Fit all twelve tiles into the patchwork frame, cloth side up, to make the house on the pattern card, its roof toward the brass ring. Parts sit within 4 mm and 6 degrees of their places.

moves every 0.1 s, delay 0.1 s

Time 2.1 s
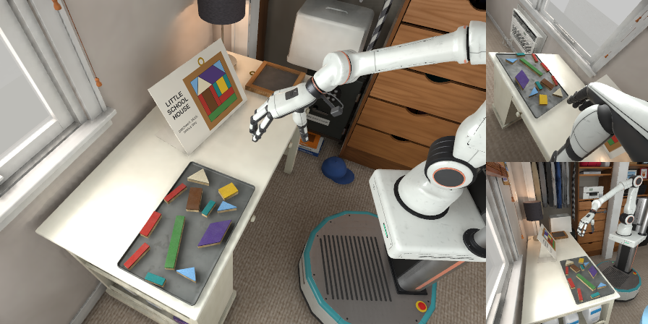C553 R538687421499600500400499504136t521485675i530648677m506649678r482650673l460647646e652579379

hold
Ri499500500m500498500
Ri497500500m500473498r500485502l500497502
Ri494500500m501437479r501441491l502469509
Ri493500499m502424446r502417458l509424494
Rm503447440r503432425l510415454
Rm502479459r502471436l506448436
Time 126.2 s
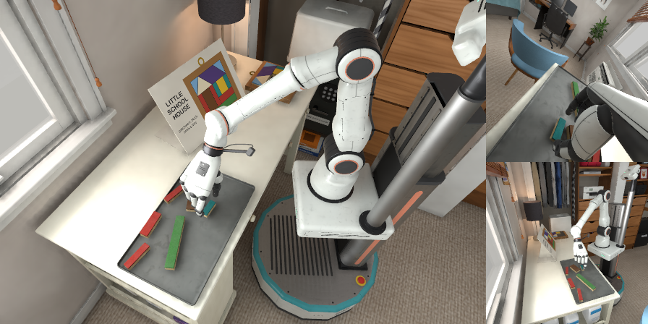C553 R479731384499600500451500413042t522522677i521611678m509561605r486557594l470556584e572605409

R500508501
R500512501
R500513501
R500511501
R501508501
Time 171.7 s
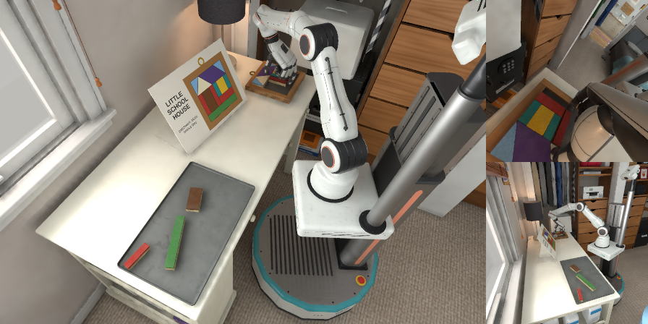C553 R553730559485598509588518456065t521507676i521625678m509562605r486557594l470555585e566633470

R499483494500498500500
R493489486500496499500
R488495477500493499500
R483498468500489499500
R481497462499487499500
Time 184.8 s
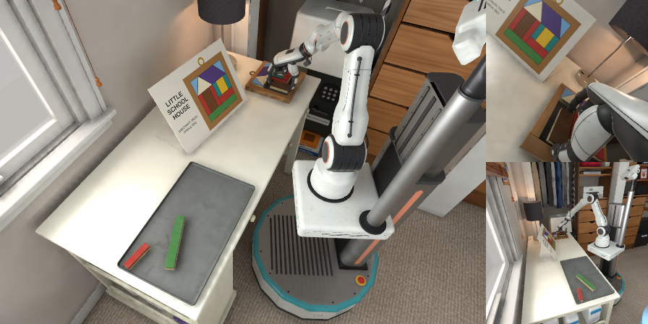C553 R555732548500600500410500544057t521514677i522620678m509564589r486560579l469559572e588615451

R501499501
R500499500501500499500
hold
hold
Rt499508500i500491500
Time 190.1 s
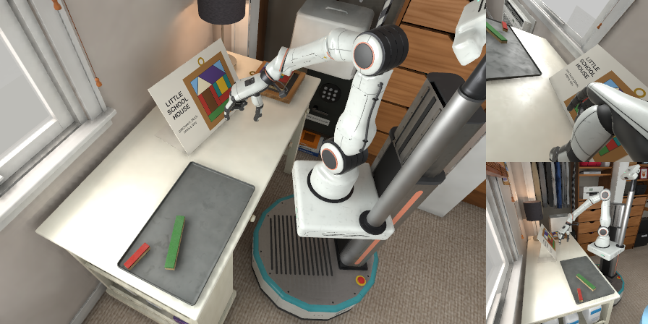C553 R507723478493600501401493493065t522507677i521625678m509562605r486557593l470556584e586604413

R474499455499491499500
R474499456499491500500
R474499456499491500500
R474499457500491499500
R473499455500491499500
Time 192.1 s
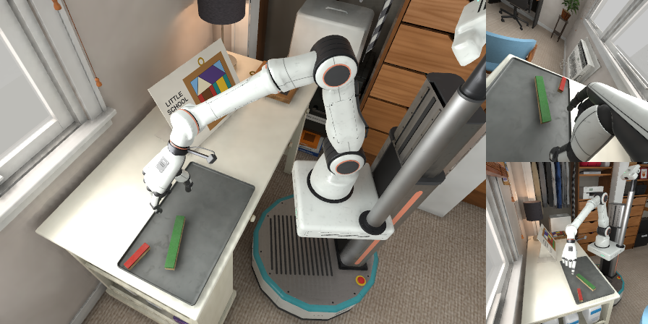C553 R449723381504600505427506432065t522507677i521625678m509562605r486557593l470555584e559609407

R474500456500491500500
R474501457500492500500
R476504461500493501500
R481507467500494501500
R487509477499496501500
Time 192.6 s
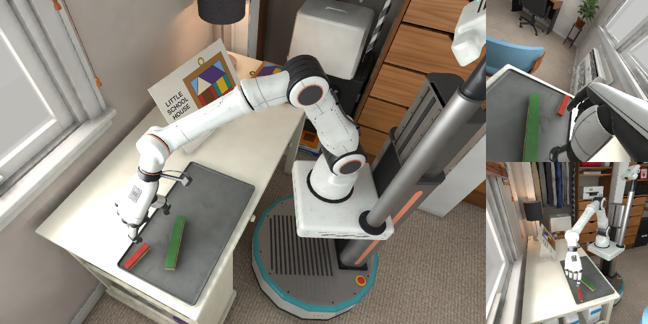C553 R435725358505600508439509422065t522507677i521625678m509562605r486557593l470555584e542617400

R492510487499497501500
R496507496
hold
hold
hold
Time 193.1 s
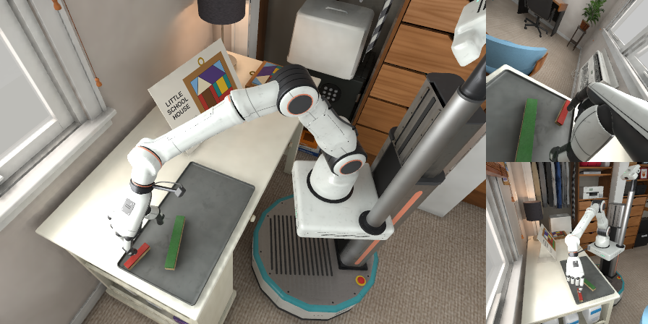C553 R432728353505600508442509419065t522507677i521625678m509562605r486557593l470555584e537621397

hold
hold
R501498502
hold
R501499502
hold
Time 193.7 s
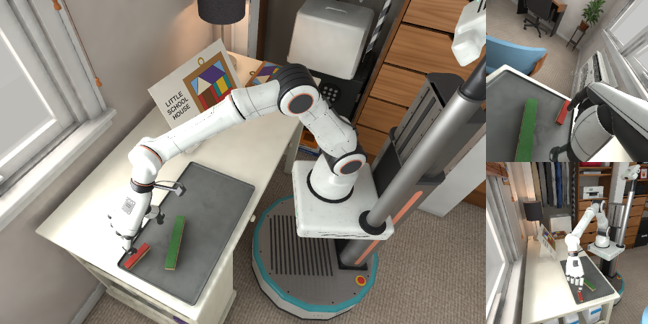C553 R432728354504600507442508419065t522507677i521625678m509562605r486557593l470555584e537621397

R501499501
hold
R501501501
R501505502499500499500
R501508502
R500507501
R501506500
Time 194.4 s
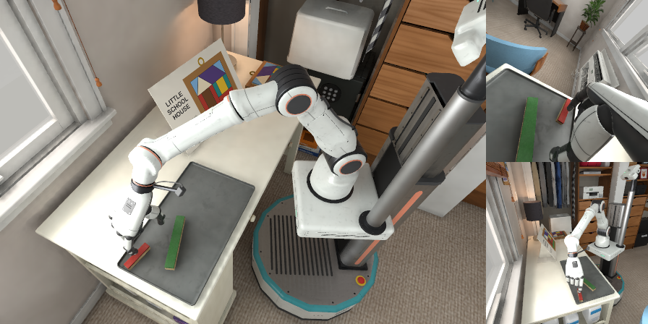C553 R432731354505600507442509419065t522507677i521625678m509562605r486557593l470555584e536622397

R501504501
R503501502
R506501504
R509500505
R511500506
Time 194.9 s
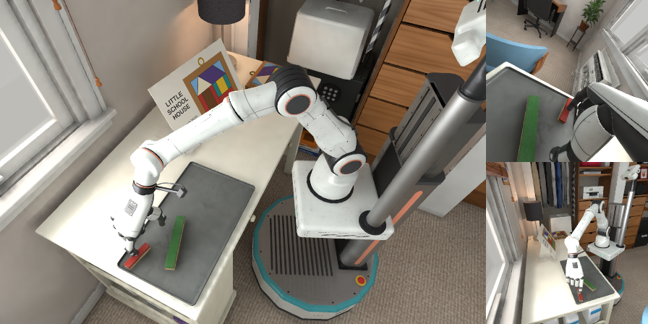C553 R433732354505600506442508419065t522507677i521626678m509562605r486557593l470555584e536622397

R511500506
R510500506
R508499505i500498500
R505498503
R500497498500500500500
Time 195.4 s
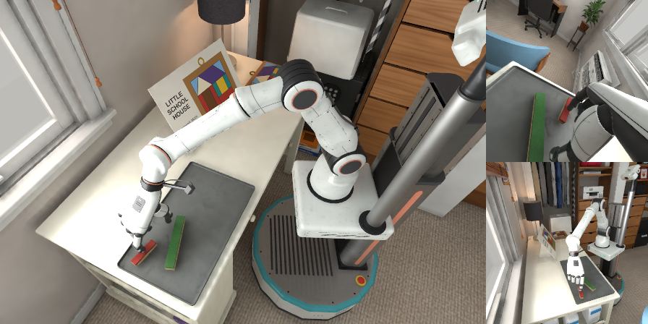C553 R438732357505600506442508419065t522507677i521626678m509562605r486557593l470555584e540619399

R496496492499500501500
R494496488498500501500i500501500
R493496487498500501500
R492496487498500502500
R492496487497501502500
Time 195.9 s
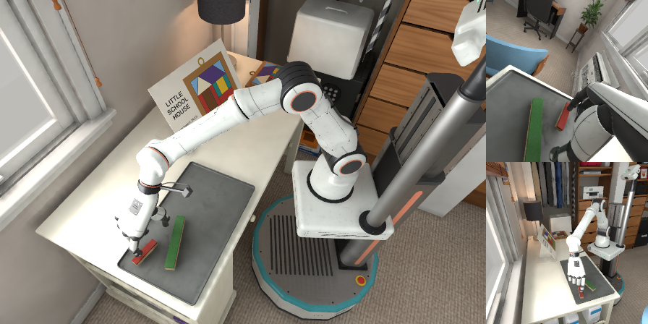C553 R435731352504600504441506419065t522507677i521625678m509562605r486557593l470555584e538620398

R493497487497501502500
R493497488497500502500
R494496490498500502500
hold
R500499500499500501500
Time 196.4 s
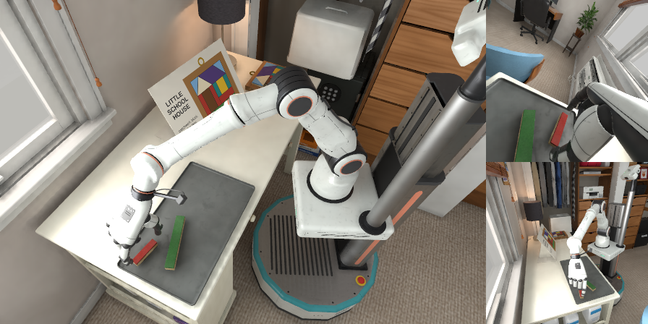C553 R431730345501600500441501419065t522508677i521626678m509562605r486557593l470555584e536622396

R501499501
hold
R501501500
R499505500500499501500
R499510501
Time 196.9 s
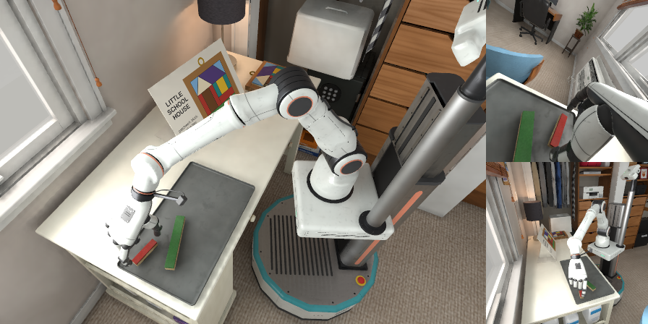C553 R430730345500600499441500419065t522508677i521626678m509562605r486557593l470555584e536622396

R500512501
R500512501
R501509501
R501506501
R501502501
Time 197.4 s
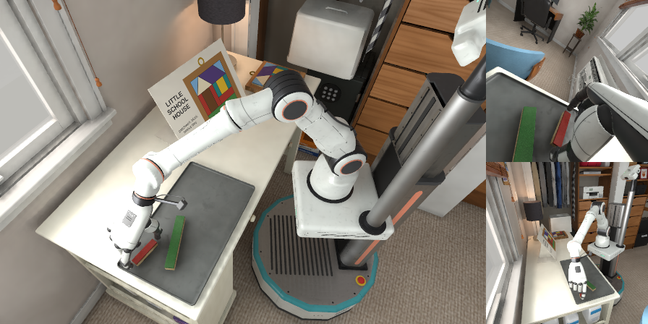C553 R430736345500600499442499419065t522508677i521626678m509562605r486557593l470555584e533624395

hold
hold
Rt500505500i500494500
hold
Rt500505500i500494500
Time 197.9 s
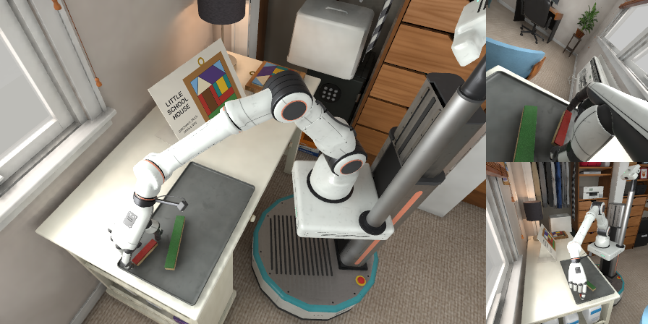C553 R430737345500600499442499419060t522510677i521622678m509562605r486557593l470555584e533624395

Rt499504500i500495500
Rt499502500i500497500
Rt500506500i500494500m500500497r500500498l500500498
Rt501510500i501490500m500499495r500500496l501500496
Rr500500496
Rt501511500i501489500m500500495r499500496l501501496
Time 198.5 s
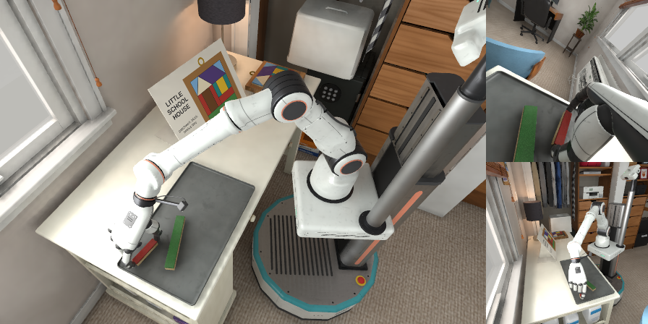C553 R430737345500600499442499419056t521512677i521619678m509561602r486557591l470556582e533624395

Rm500500495r499500496l501501496
Rm500500496r500501496
Rm500500496r500501496l500501497
Rm500500496r500501496l500501497
R501494500m500500496r500501496l500501497
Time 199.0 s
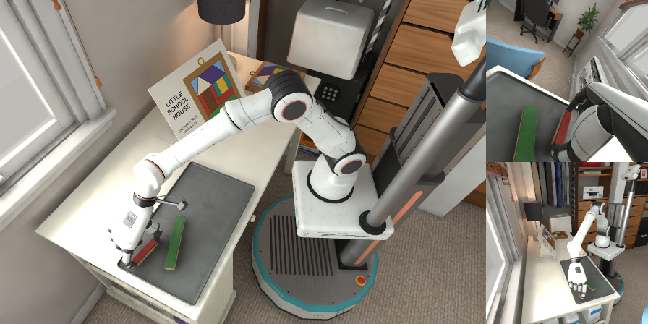C553 R430737345500600499442499419056t521512677i522618678m509561595r486558585l470557577e533624395

R501486500m500501497l500501497
R501477502m500501497r499502498
R503473505500501500500
R508474513500503500500m500502498r499502498l500501499
R516479525500505499500
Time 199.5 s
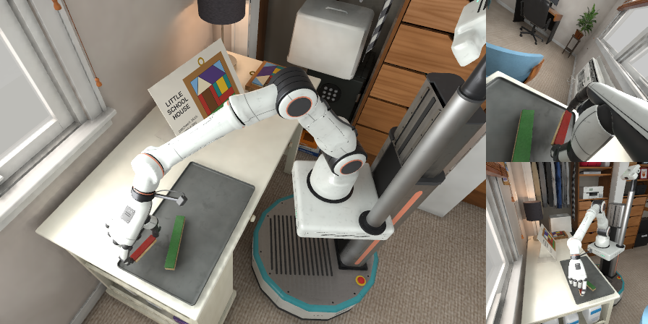C553 R430729345499600499441499419056t522512677i522618678m509562590r486560581l469559573e537622396

R522485536500507499500
R527491542500508500500
R528495544500509500500
R528498545501509499500
R528499546501508498500
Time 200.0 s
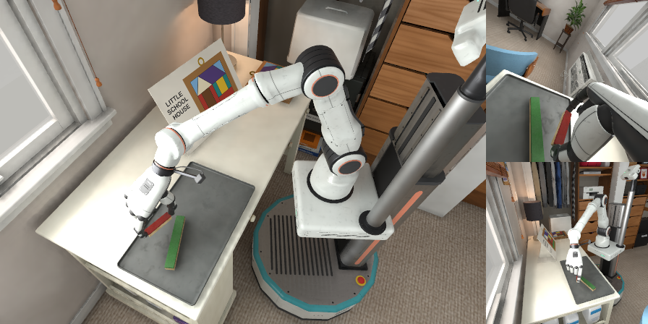C553 R442722364498600498431498428057t522512677i522618678m509564589r486560579l469560572e553611403

R529500546501509499500
R529500545501509499500
R529500546501509499500
R528500546501509499500
R528500545501509498500
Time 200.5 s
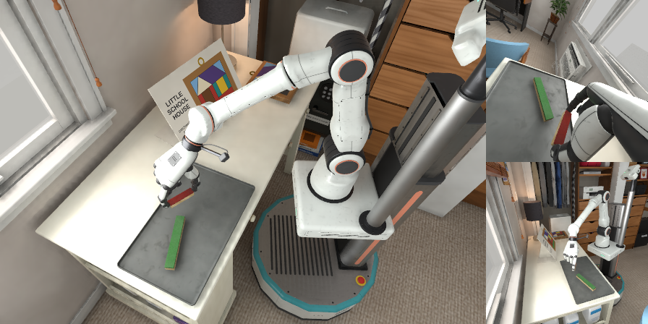C553 R457722388498600498419498441057t522512677i522618678m509564589r486560579l469560572e569606409

R529500545502509498500
R529500546502509499500
R528500546501509499500
R528500546501509498500
R528500545501509498500
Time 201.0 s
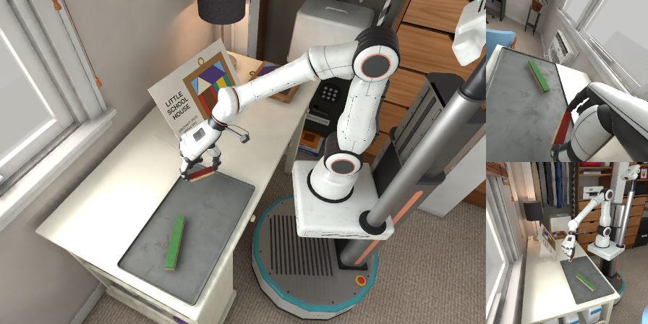C553 R473722413498600499410498456057t522512677i522618678m509564589r486560579l469560572e584604409

R528500546502509499500
R528500546501509499500
R528501546501509498500
R528501546501509498500
R528501546501509498500
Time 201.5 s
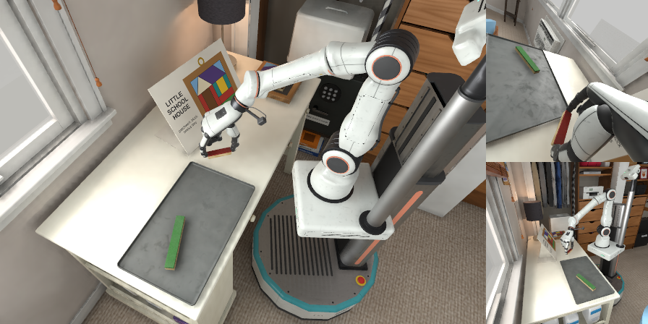C553 R488722437498600499404498472057t522512677i522618678m509564589r486560579l469560572e592604406

R528500546502509498500
R528500546502509498500t502511500
R528500546501509499500
R528501545501509499500
R528501546501509498500
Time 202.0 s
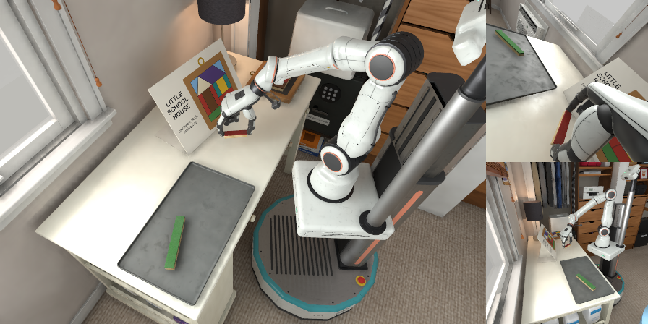C553 R503722462498600499401498489057t523513677i521618678m509564589r486560579l469560572e592604405

R528501546501509498500
R527500545501509498500
R528500546501509498500
R528500546501509499500
R527501545501509499500
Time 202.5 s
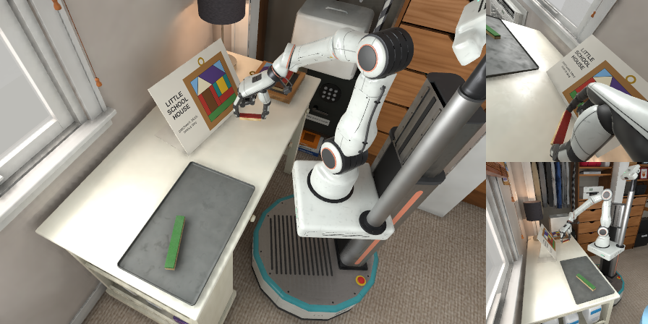C553 R518722486498600499400499507057t523513677i521618678m509564589r486560579l469560572e588604411

R527501545501510498500
R528501546502510498500
R528500546502509499500
R528500545501509499500
R528501545501509499500
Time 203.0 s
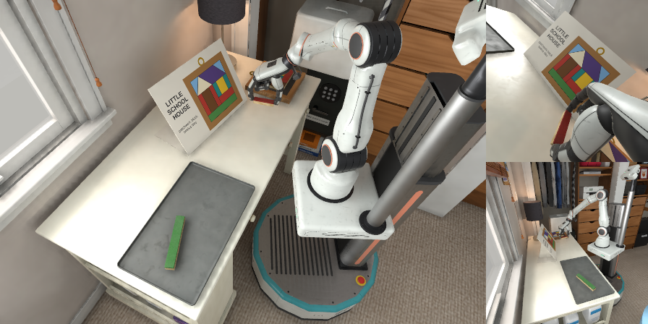C553 R534722511499600499403499524057t523513677i521618678m509564589r486560579l469560572e586605423

R527501545501509499500t499511499
R527502544501509499500
R523504537502508499500
R519506530502507499500
R512508520
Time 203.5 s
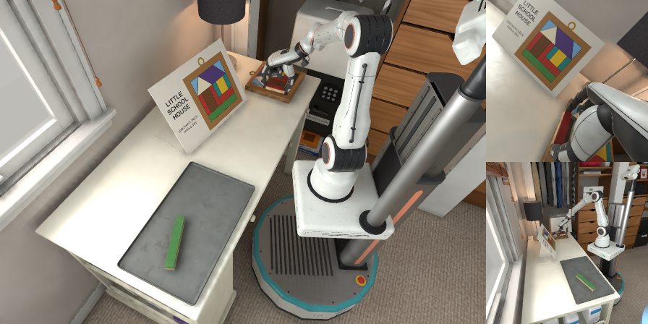C553 R548724534499600499408499540057t522513676i521619678m509564589r486560579l469560572e587609438

R507507511501502499500
R503504505
hold
hold
R499499498501500500500
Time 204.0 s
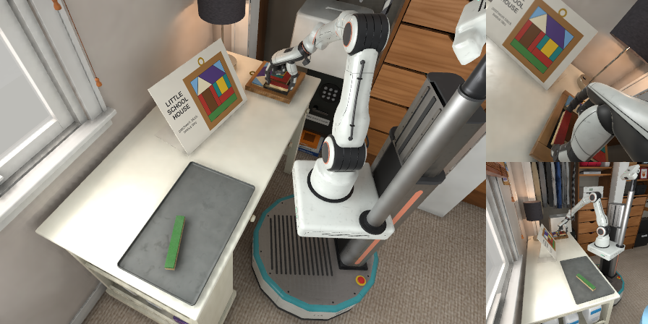C553 R552727540500600499410500544057t522513676i521619678m509564589r486560579l469560572e588611443

hold
R500499499
hold
hold
R499500498
hold
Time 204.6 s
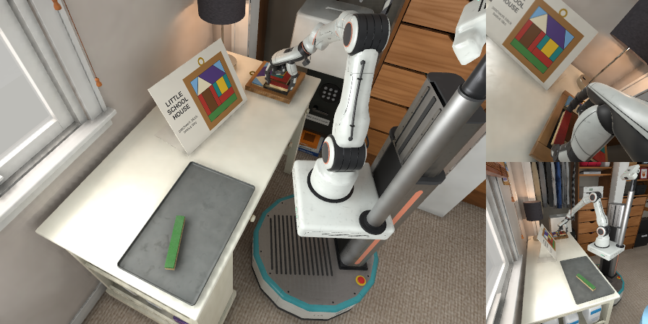C553 R552726540500600500410500544057t522513676i521619678m509564589r485560579l469560572e588610442

hold
hold
R499501500
R499504500501501500500
R499507500
R500508499t501511500
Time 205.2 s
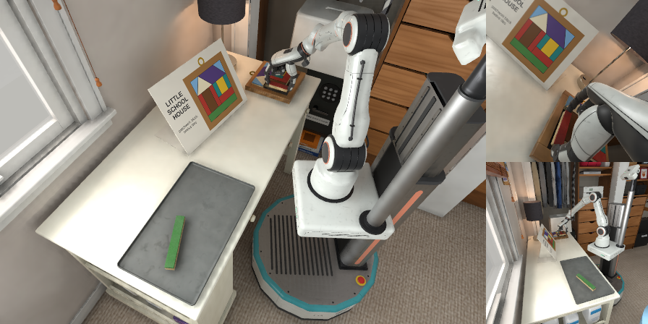C553 R552728540500600501410499544057t522513676i521619678m509564589r486560579l469560572e587610442

R500506501
R501503502
R501501502
hold
R500502499
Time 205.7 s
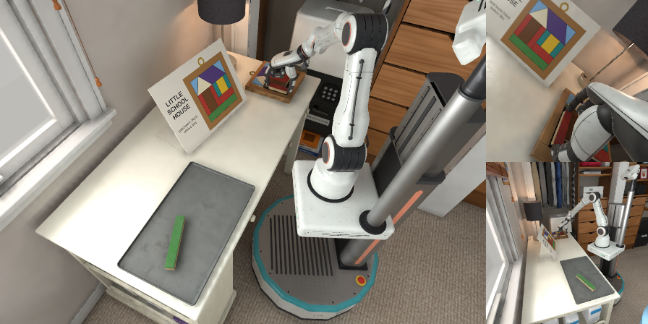C553 R552731541500600501410499544057t522513677i521619678m509564589r485560579l469560572e587611444

R500504499
R500504499
R500502499
hold
hold
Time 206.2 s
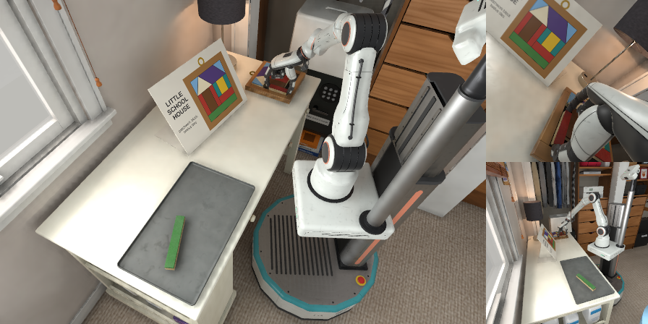C553 R552732541500600501410499544057t522513677i521619678m509564589r486560579l469560572e587612445

hold
Rt500505500i500495500
Rt500501500i500499500
Rt500499500i500501500
Rt500498500i500502500
Rt500498500i500502500
Rt500497500i500503500
Rt500497500i500504500m500499502r500499501l500499501
Rm500499508r500500505l501498505
